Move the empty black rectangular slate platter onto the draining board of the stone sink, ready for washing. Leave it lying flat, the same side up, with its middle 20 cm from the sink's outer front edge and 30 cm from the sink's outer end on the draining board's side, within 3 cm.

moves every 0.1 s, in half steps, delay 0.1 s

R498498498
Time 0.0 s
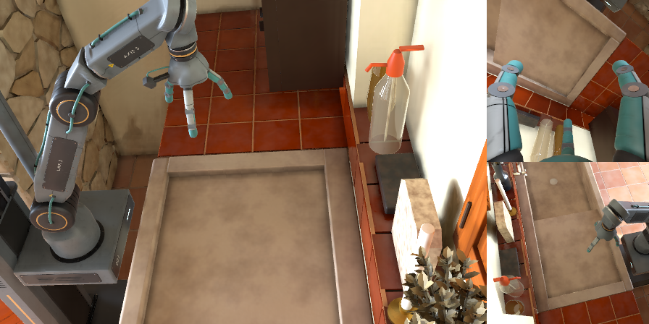C547 R453688470500600500503500600142t500418647i571541647m429541647e389670465

R498494500
R498484500e500486500
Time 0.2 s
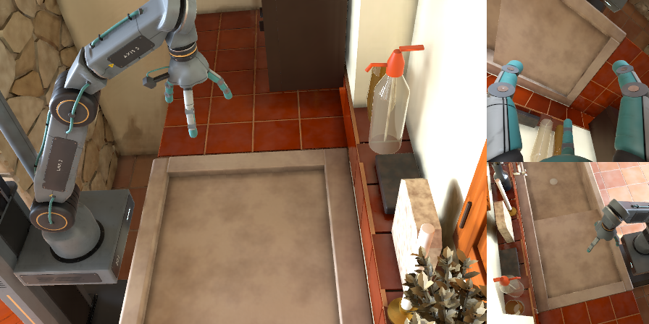C547 R453688470500600500503500600142t500418647i571541647m429541647e389670465

R500470498e500468500
R500452498e502454500
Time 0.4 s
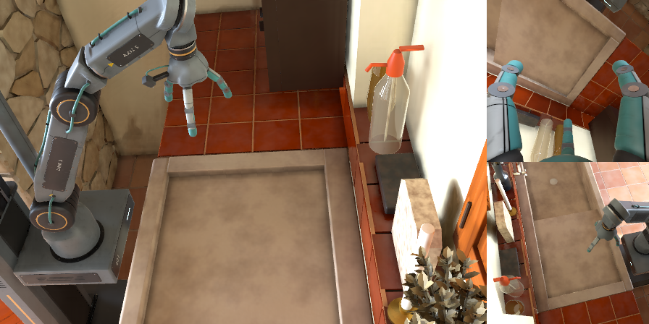C547 R453685470500600500503500600142t500418647i571541647m429541647e389668465

R500436498e504448500
R500432498e502446500
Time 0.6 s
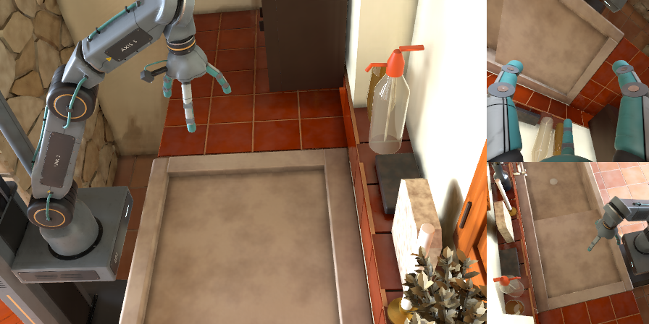C547 R453680470501600500503500600142t500418647i571541647m429541647e389664465

R500432500e500442500
R500436500e500442500
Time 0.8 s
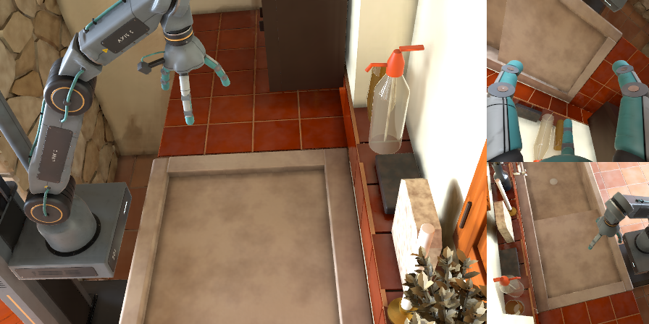C547 R453676470501600500503500600142t500418647i571541647m429541647e389659465

R500436500e500442500
R500438498e500442500
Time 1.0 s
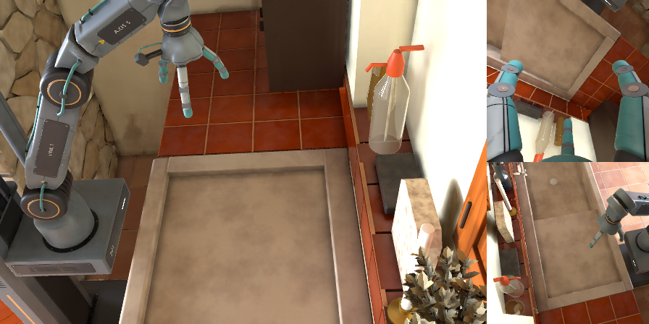C547 R453671470501600500503500600142t500418647i571541647m429541647e389654465

R500438498e500442500
R500438498e500442500
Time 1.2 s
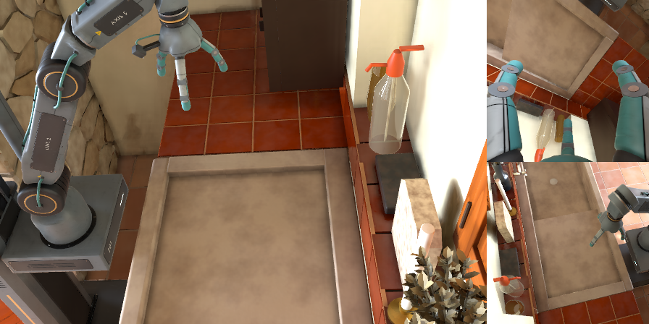C547 R453665470501600500503500600142t500418647i571541647m429541647e389649465

R500440498e500442500
R500448500e502444500
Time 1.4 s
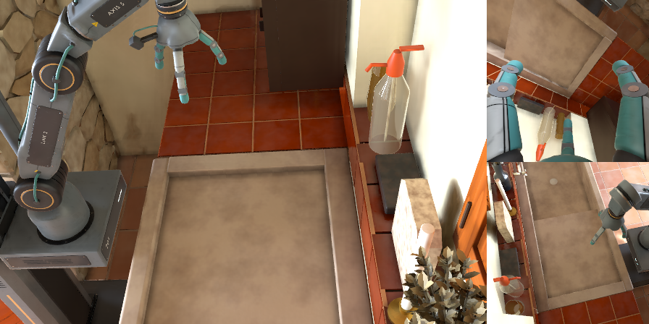C547 R453661470501600500503500600142t500418647i571541647m429541647e389644465

R500462500e496450500
R500478500
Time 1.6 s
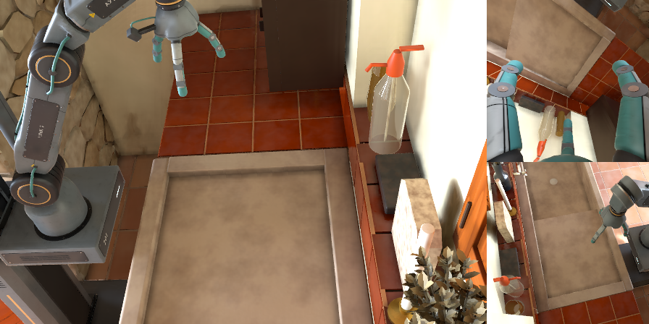C547 R453657470500600500503500600142t500418647i571541647m429541647e389640465

hold
hold
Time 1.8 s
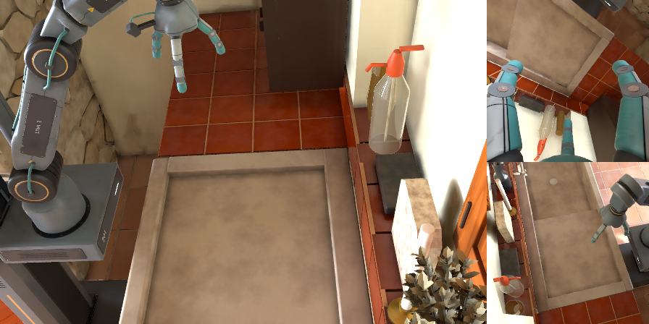C547 R453656470500600500503500600142t500418647i571541647m429541647e389638465

R498498498
hold
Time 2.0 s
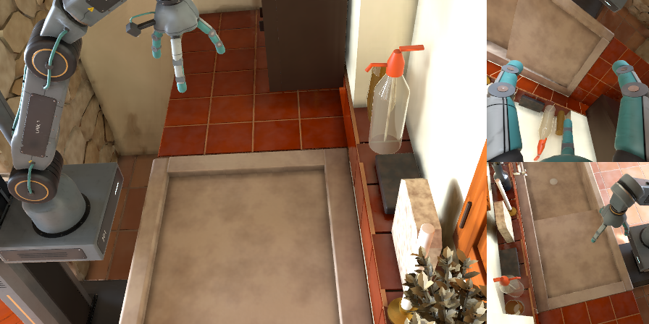C547 R453656470500600500503500600142t500418647i571541647m429541647e389638465

hold
hold
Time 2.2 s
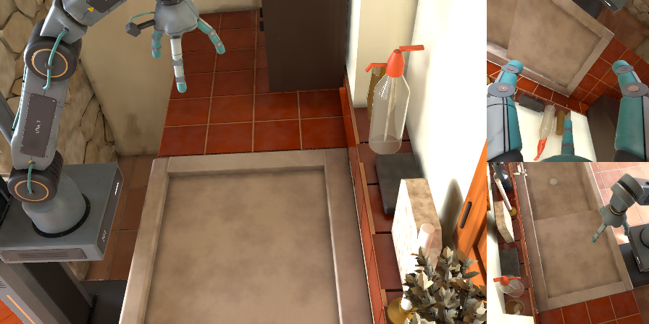C547 R453656470500600500503500600142t500418647i571541647m429541647e389638465

Rt500498499i502501499m498501499
Rt500490495i509505495m491505495
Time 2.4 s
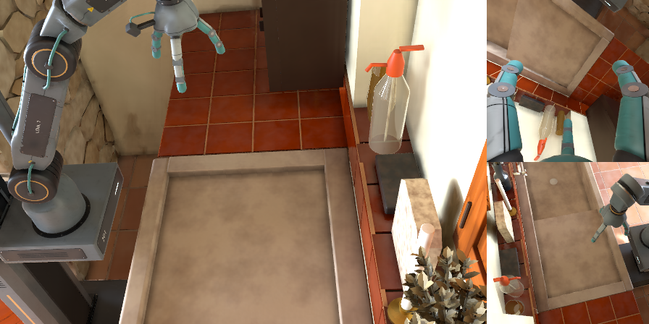C547 R453656470500600500503500600142t500418647i571541647m429541647e389638465

Rt500481488i518510489m482510489
Rt500476483i522513484m478513484
